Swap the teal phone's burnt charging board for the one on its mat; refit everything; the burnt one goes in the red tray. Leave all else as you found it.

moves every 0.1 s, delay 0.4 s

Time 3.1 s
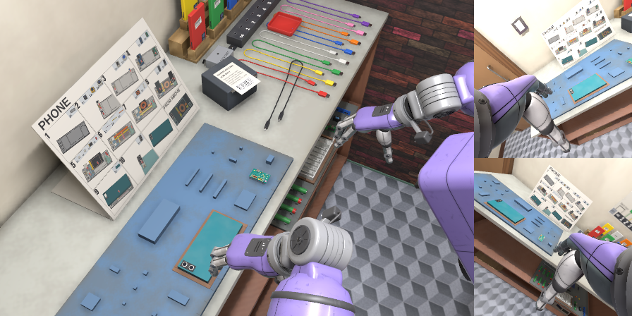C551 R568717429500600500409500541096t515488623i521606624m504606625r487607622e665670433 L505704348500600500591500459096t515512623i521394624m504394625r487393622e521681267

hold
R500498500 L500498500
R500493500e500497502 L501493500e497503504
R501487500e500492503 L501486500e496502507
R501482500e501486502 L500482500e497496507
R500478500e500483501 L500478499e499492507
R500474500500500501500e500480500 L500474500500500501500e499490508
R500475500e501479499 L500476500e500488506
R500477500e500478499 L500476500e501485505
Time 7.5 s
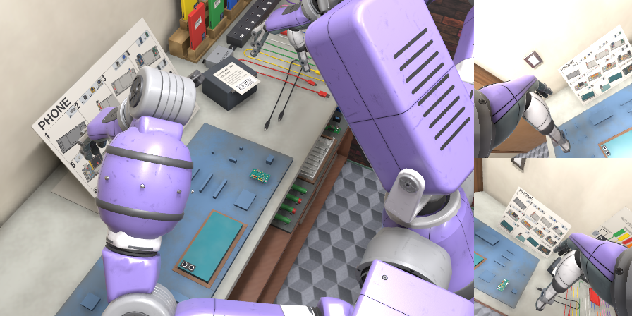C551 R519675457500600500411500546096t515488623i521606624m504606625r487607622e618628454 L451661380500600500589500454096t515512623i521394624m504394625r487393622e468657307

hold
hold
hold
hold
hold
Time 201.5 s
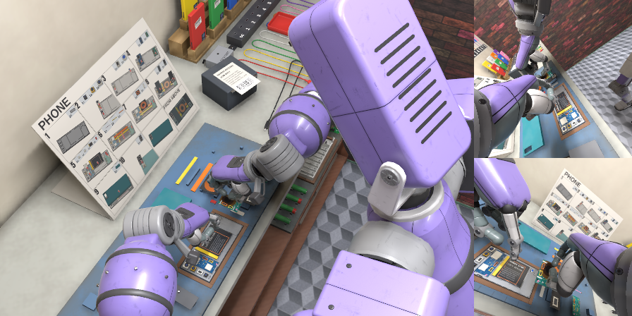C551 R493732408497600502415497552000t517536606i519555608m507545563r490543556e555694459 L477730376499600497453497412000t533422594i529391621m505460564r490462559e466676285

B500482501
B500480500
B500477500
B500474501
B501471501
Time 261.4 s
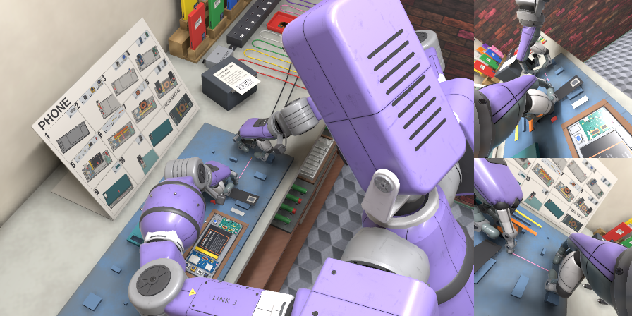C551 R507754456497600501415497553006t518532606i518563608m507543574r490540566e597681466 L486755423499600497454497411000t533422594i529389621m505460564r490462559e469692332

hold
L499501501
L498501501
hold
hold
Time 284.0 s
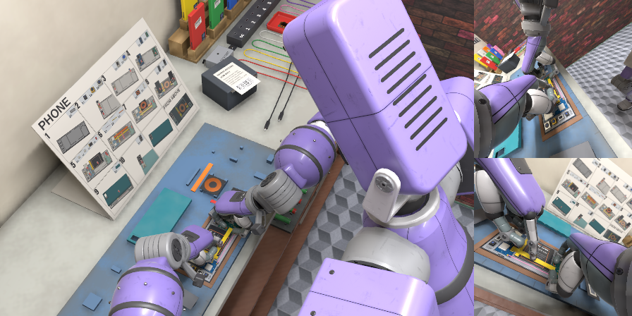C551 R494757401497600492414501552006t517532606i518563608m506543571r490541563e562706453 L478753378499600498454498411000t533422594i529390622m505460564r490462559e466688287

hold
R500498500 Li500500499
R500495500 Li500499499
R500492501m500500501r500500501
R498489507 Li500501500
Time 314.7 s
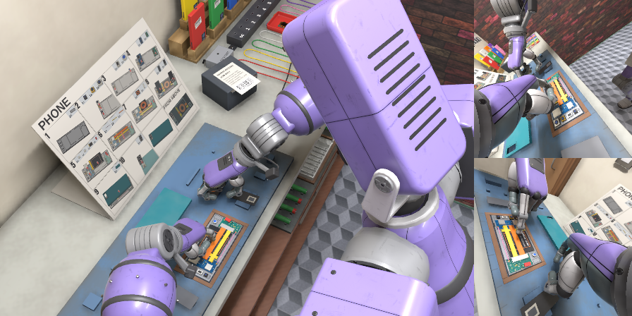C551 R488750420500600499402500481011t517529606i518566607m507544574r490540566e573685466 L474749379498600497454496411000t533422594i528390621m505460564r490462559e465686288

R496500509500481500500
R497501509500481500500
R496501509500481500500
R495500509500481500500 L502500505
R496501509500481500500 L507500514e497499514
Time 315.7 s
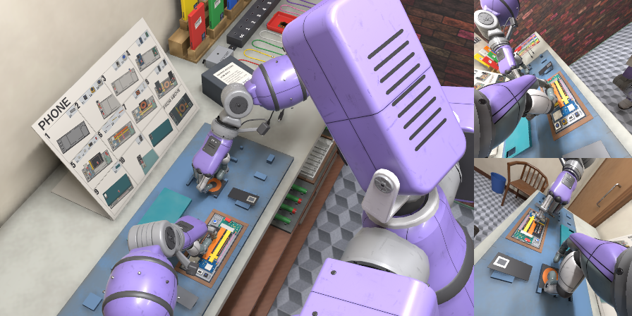C551 R484751430500600499439499421011t517529606i518566607m507544574r490540566e565683465 L475749382498600497454496411000t533422594i528390621m505460564r490462559e464686291

L502506503
L500506500
L500505500
L500503500
hold
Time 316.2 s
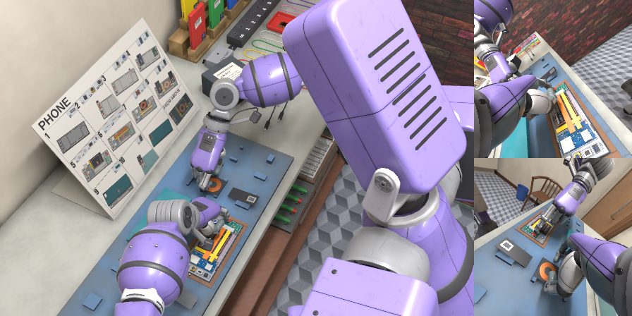C551 R482751433500600499456499410011t517529606i518566607m507544574r490540566e560684463 L482751394498600496454496411000t533422594i529390621m505460564r490462559e464689303

R500500500 L500502500
hold
Li500501500
hold
hold
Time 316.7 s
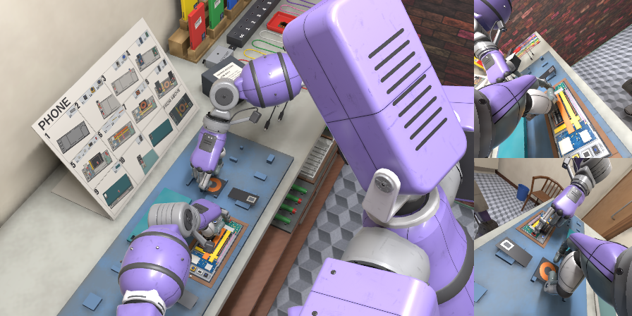C551 R482751433500600500456500410011t517529606i518566607m507544574r490540566e560684463 L482753394499600497454497411000t533422594i529389621m505460564r490462559e464690303

R499505500t499494501i499506500 L500504499i500501501
R499509500t499488502i498511500 L500506499i500502501
R499508500t499488502i498513501 L500507499
Rt499491501 L500509499
L501509499
L501510499
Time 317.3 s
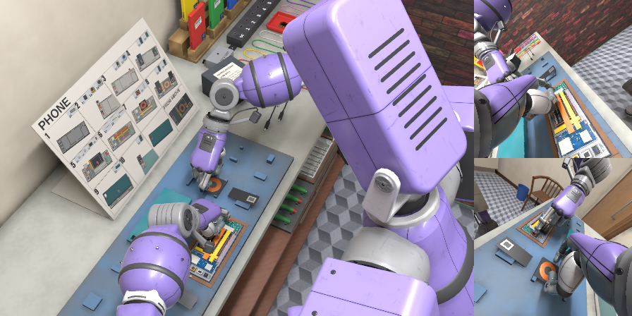C551 R482752433500600500456500410012t517528606i517567608m507544574r490540566e560684463 L482753394499600498454497411000t533422594i529390621m505460564r490462559e464690303

hold
Li499502501
R500503501
R500506501
R500507500
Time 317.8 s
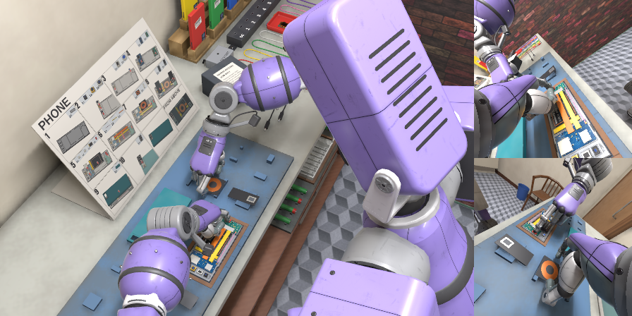C551 R482754433500600500456500410032t516515608i516579608m507544574r490540566e560685462 L482754394500600500454500411000t533422594i529390621m505460564r490462559e464691302

R499505500 L500509499
R499504501e498498500
Li499502502
hold
R500501501
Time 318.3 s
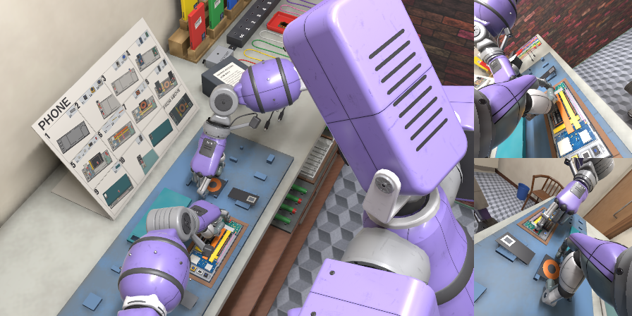C551 R482755433500600500456500410032t516515608i516580608m507544574r490540566e560687462 L482754395500600500454500411000t533422594i529390621m505460564r490462559e464691302

Li499501500
Li499502501
hold
Li499501500
Li499502500
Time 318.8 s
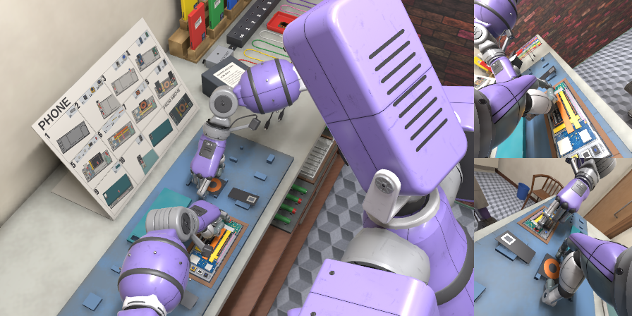C551 R482757433500600500456500410032t516515608i516580608m507544574r490540566e559686462 L482754394500600500454501411000t533422594i529390622m505460564r490462559e464691302

hold
Li499503501
hold
hold
Li499504501
L501509499
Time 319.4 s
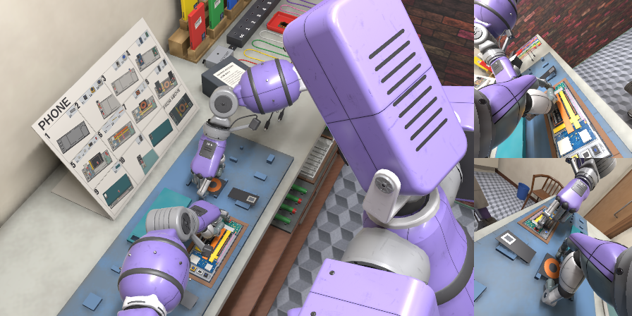C551 R482757433500600500456500410032t516515608i516580608m507544574r490540566e559686462 L482754394500600500454500411000t533422594i529389621m505460564r490462559e464691302

hold
Li499504502
Li499505502
hold
Rt501503499i501497499
Rt500501500i500498500 Li499505502
Rt500504500i500495499m500500499r500500499
Rt500503499i500497500m499500500r500500501 L500510499
Rt500501501i501498499r499500500 Li499505503
Rt500502501i501497499m500500498r500500498
Rt501504499i501494499m500500497r500500497
Ri500495499
Rm500500497r500501498 Li498506502
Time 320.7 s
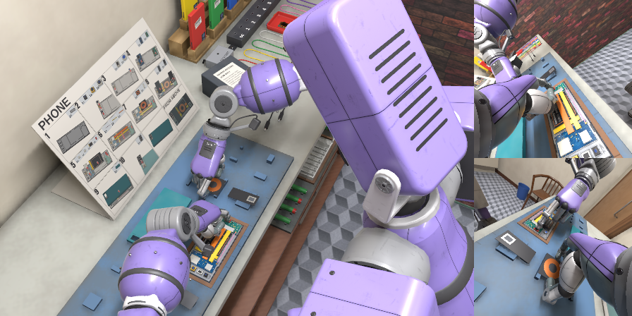C551 R482757433500600500456500410028t516517607i516576608m506544574r490540566e559686462 L482754395500600501454501411000t533422594i529390621m505460564r490462559e465691302

Rr500501498
hold
R499501501t500504499 L500510498i498505501
R499500501m500500499r500500499 L500507498
L500505498i499503501
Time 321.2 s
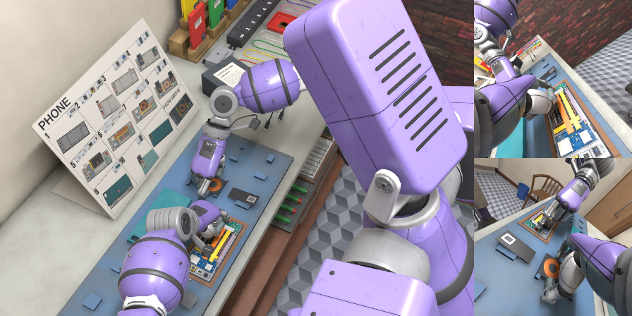C551 R482757433500600500456500410027t516517607i516575608m506544570r490541563e559686462 L482754395501600501454501411000t533422594i529391622m505460564r490462559e465691302

R500498501 L500501499i499504501
R500496500 L499497499
R500494500 L499495499i500504501
R500493500 L499493498
R500492500 L496490490i501498499e497490491
R500492500 L490489480i501497499e498488481
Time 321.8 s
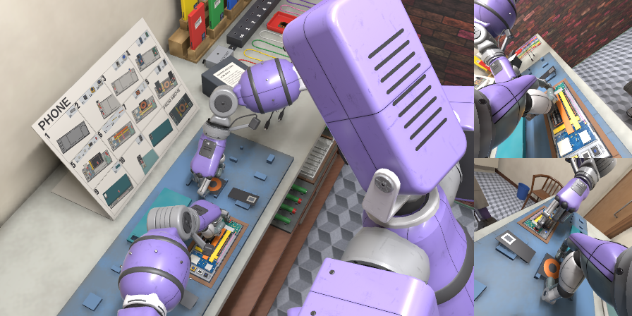C551 R482756433500600500456500410027t517517607i516576608m506544568r490541561e559686462 L482754394500600499454499411000t533422594i528390621m505460564r490462559e464691302

R500494500 L484492469i501497499e501491470
L480496462e504493463
R500501500 L478499458i500499500e506493462
L478500458
L481502463
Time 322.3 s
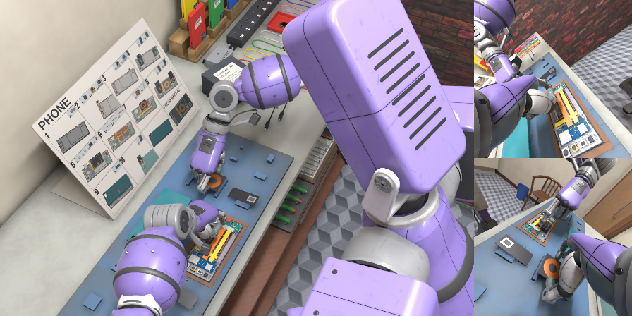C551 R482753433500600500456500410027t517517607i516576608m506544568r490541561e560684463 L480750391498600497454496411000t533422594i528393622m505460564r490462559e463687298

L484503469
L489503478
L494502487
L497502494
hold
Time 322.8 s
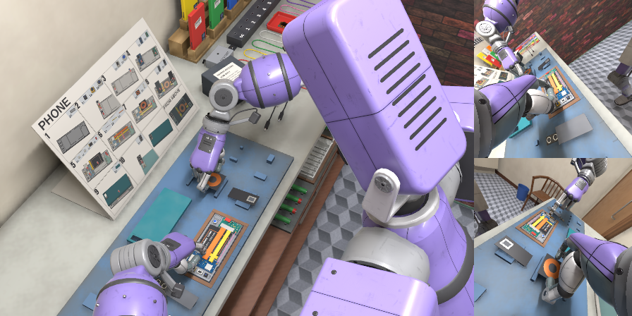C551 R482752433500600500456500410027t517517607i516576608m506544568r490541561e560684463 L469748370498600497454497411000t533422594i529390621m505460564r490462559e467683279

hold
hold
hold
hold
hold
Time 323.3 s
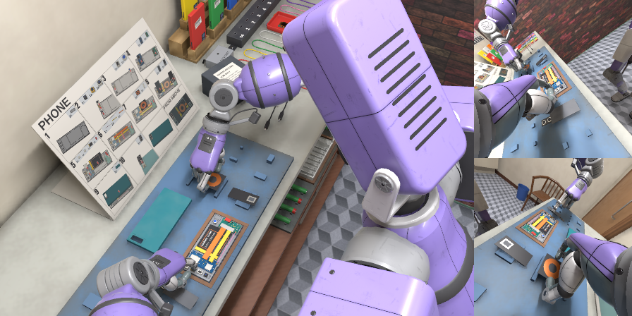C551 R482752433500600500456500410027t517517607i516576608m506544568r490541561e560684463 L465749361498600497454496411000t533422594i529390621m505460564r490462559e469683274

R500500499
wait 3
R501500487
R502499472
R502499459
R503500452e491499497
R503500449499500500500e488499496
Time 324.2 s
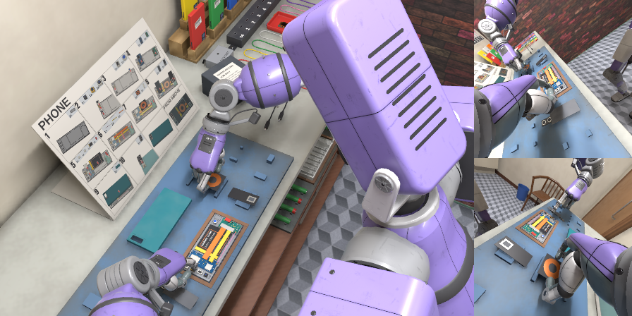C551 R482752433500600500456500410027t517517607i516576608m506544568r490541561e560684463 L465749361498600497454496411000t533422594i529390621m505460564r490462559e469683274

R503500450e485501494
R503504455e485504493
R502506463499500500500e486505492
R502507474
R501506485
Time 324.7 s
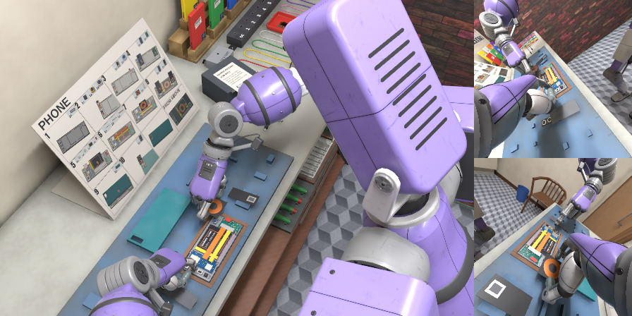C551 R483752411500600500456500410027t517517607i516576608m506544568r490541561e556684462 L465749361498600497454496411000t533422594i529390621m505460564r490462559e469683274

R501504494499500500500 L500500500
R500501498t499504499i501495498
hold
hold
Rt500504499i500496500m500500499r500500499
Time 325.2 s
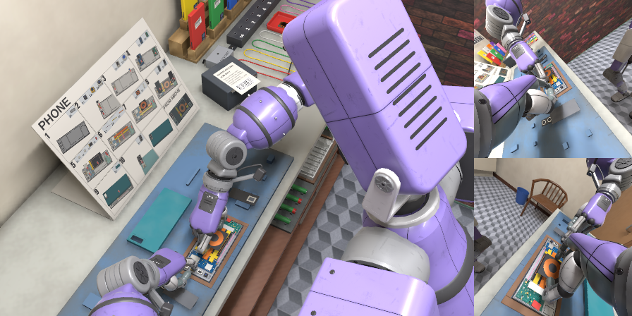C551 R484754393500600499456499410027t517517607i516576608m506544568r490541561e550686458 L465749361498600497454496411000t533422594i529390621m505460564r490462559e469683274

Rt500499500i499503501m500500506r500499505
Rt501498500m500500506
hold
hold
R500501501
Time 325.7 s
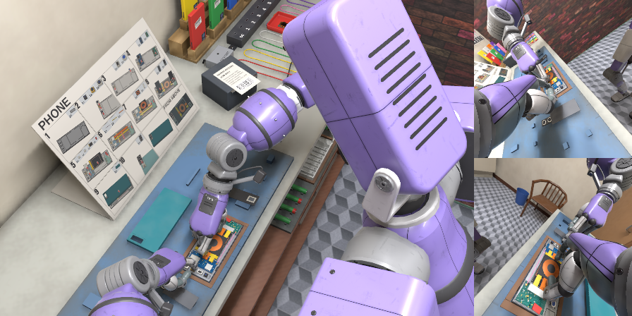C551 R484755393500600498456498410021t516521606i517571606m506544568r490541561e550686458 L465749361498600497454496411000t533422594i529390621m505460564r490462559e469683274

R500503501
R500504501
R500503500
R500502500
R500502500
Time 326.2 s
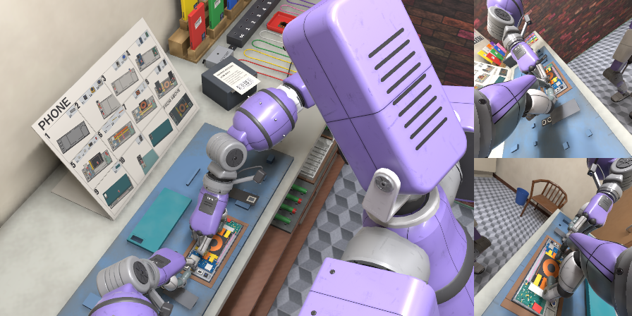C551 R484755393500600498456498410024t517519606i516574607m506544574r490540566e550687458 L465749361498600497454496411000t533422594i529390621m505460564r490462559e469683274

hold
R500501500
hold
hold
hold
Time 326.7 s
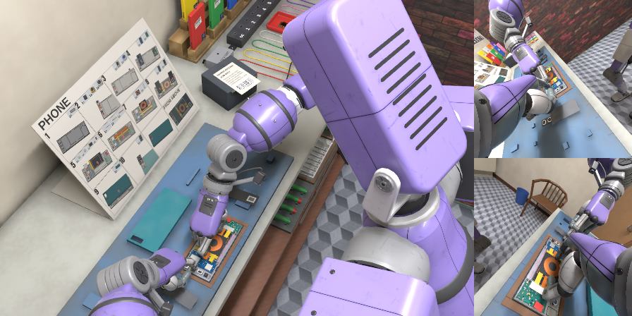C551 R484756393500600498456498410024t517519606i516574607m506544574r490540566e550687458 L465749361498600497454496411000t533422594i529390621m505460564r490462559e469683274

Rt499494503i499506503
hold
Ri499506503
Ri499505502
Rt499498501i499504502
Ri499504502
R501502500t499498501
R501501500
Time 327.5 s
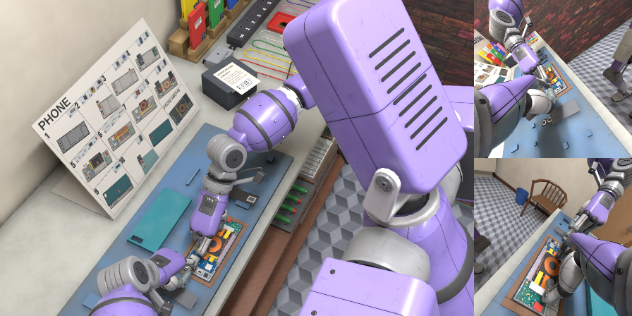C551 R484756393500600498456498410031t516515609i516578609m506544574r490540566e550687458 L465749361498600497454496411000t533422594i529390621m505460564r490462559e469683274

R500498500
R500494501
R503490505t501500500i500500501
R508488514i500498499
R513489524501500500500t500501500 L503500506
R518493533501501500500 L508500517
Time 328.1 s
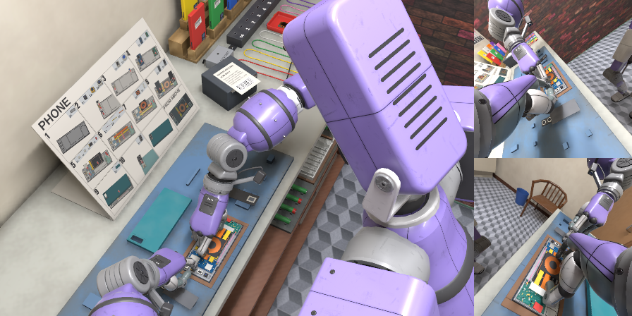C551 R484755393500600498456498410035t515512610i515582611m506544574r490540566e550687458 L465749361498600497454496411000t533422594i529390621m505460564r490462559e469683274

R522497539e534490514 L514501528
R524500541500501500500 L519503537e490505530
R521501538 L518504534e492504529
R518502532501501499500 L511504521
R514502525 L505504510
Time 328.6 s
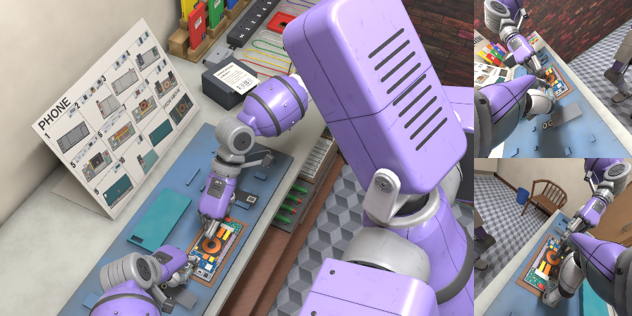C551 R490750403500600499456499410034t515513610i515581611m506544574r490540566e559683463 L466749365498600497454496411000t533422594i529390621m505460564r490462559e468684276

R509502516 L502506503
R505502508500500500500 L500506500
L500506500
R500500501 L500504500
L500503500
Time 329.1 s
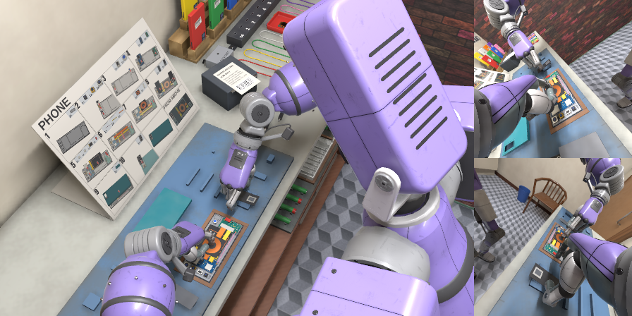C551 R501751422500600500454500411034t515513610i515581610m506544574r490540566e575680467 L473751379498600496454496411000t533422594i529390621m505460564r490462559e465686288

hold
L501502500
L501502501
L502502502
hold
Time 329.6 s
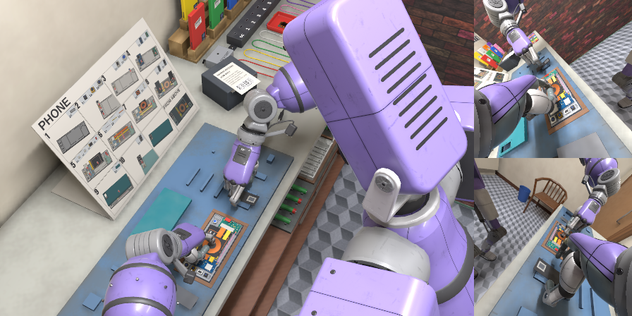C551 R502751424500600500454500411034t515513610i515581610m506544574r490540566e577680467 L473753379498600497454497411000t533422594i529390621m505460564r490462559e465687289

L501502501
hold
hold
L501502501
Li500501500
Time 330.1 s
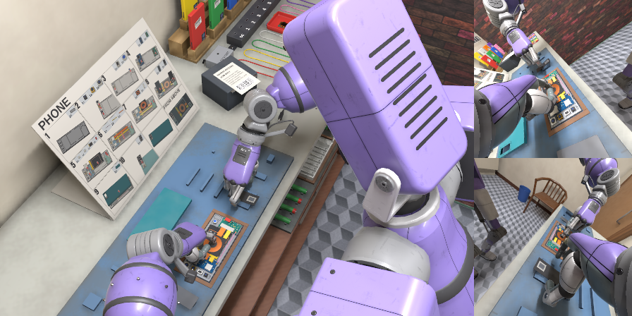C551 R502751424500600500454500411034t515513610i515581610m506544574r490540566e577680467 L474753379499600497454497411000t533422594i529390621m505460564r490462559e465688289

L501502502
L501502502
L501502503
L501502502i500501501
L501502501i500502501
